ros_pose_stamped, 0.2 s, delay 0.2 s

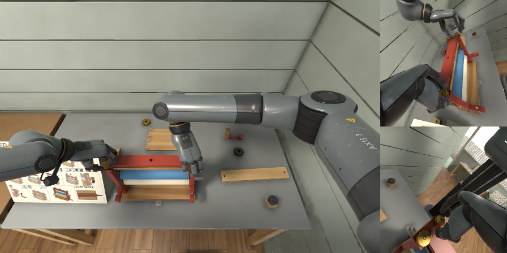R 423 -7 292, 0 0 -100, -93 -36 0, 35, tips 16 21 123, 26 73 124, 6 73 124, -13 40 67. L 419 291 286, 1 1 -100, -60 80 0, 16, tips 18 -33 122, 25 -64 123, 6 -66 124, -13 -41 64. Base. Head 0 50. Camera 126 0 851, 64 0 -77, 0 -100 0
right_pose: {position: {x: 0.4232, y: -0.0068, z: 0.2918}, orientation: {x: -0.825, y: 0.566, z: 0.002, w: 0.000}}
right_gripper: {position: 0.0351}
right_thumb: {thumb_x: 0.0165, thumb_y: 0.0210, thumb_z: 0.1233}
right_index: {index_x: 0.0259, index_y: 0.0726, index_z: 0.1244}
right_middle: {middle_x: 0.0056, middle_y: 0.0725, middle_z: 0.1240}
right_ring: {ring_x: -0.0131, ring_y: 0.0403, ring_z: 0.0667}
left_pose: {position: {x: 0.4186, y: 0.2908, z: 0.2865}, orientation: {x: -0.315, y: 0.949, z: 0.002, w: 0.004}}
left_gripper: {position: 0.0158}
left_thumb: {thumb_x: 0.0176, thumb_y: -0.0328, thumb_z: 0.1216}
left_index: {index_x: 0.0251, index_y: -0.0638, index_z: 0.1234}
left_middle: {middle_x: 0.0056, middle_y: -0.0664, middle_z: 0.1237}
left_ring: {ring_x: -0.0132, ring_y: -0.0406, ring_z: 0.0643}
base: {forward: 0.0000, left: 0.0000, turn_left: 0.000}
head: {pan: -0.002, tilt: 0.881}

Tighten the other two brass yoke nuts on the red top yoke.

right_pose: {position: {x: 0.4240, y: -0.0068, z: 0.2876}, orientation: {x: -0.825, y: 0.565, z: -0.002, w: 0.000}}
right_gripper: {position: 0.0255}
right_thumb: {thumb_x: 0.0170, thumb_y: 0.0303, thumb_z: 0.1223}
right_index: {index_x: 0.0253, index_y: 0.0667, index_z: 0.1245}
right_middle: {middle_x: 0.0056, middle_y: 0.0676, middle_z: 0.1236}
right_ring: {ring_x: -0.0131, ring_y: 0.0404, ring_z: 0.0666}
left_pose: {position: {x: 0.4208, y: 0.2914, z: 0.2863}, orientation: {x: -0.041, y: 0.999, z: 0.004, w: 0.003}}
left_gripper: {position: 0.0001}
left_thumb: {thumb_x: 0.0190, thumb_y: -0.0503, thumb_z: 0.1158}
left_index: {index_x: 0.0245, index_y: -0.0566, index_z: 0.1212}
left_middle: {middle_x: 0.0056, middle_y: -0.0543, middle_z: 0.1197}
left_ring: {ring_x: -0.0132, ring_y: -0.0406, ring_z: 0.0600}
